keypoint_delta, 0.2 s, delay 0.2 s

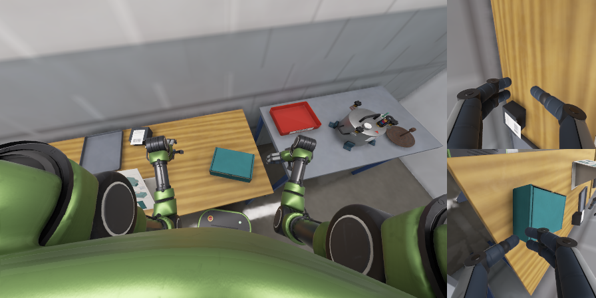R 270 813 339, -67 74 3, -74 -67 4, 9, tips 0 -12 143, 12 14 145, -12 14 145. L -293 781 418, -2 73 69, -3 69 -73, 31, tips 0 23 144, 12 -24 146, -12 -25 146. Base. Camera 952, 0 89 46, 100 0 0

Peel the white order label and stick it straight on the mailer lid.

R500500500508508499492493500t500493503i500504502m500503502 L393523547497496505494503497t500498501i500502500m500502501 B500500500
